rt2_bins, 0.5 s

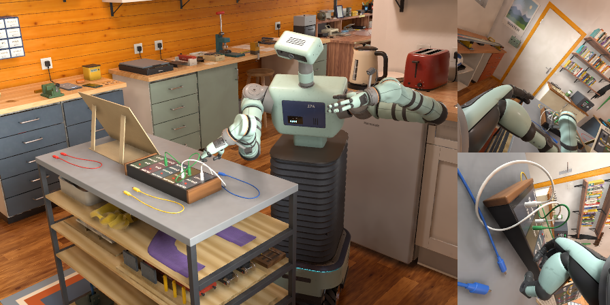R 603 -249 72, -36 -47 -81, 75 -66 5, 12, tips 14 22 91, 14 57 91, 5 37 62. L 515 186 300, -3 -98 -17, -99 0 13, 81, tips 13 10 103, 18 -89 104, 3 -89 105. Base. Camera 2167 454 748, -87 -35 -35, -36 93 -4

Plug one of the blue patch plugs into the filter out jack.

0 127 127 104 123 139 124 215 128 128 128 128 128 128 128 128 128 128 128 128 128 128 128 0 128 128 128 128 128 128 128 128 128 128 128 128
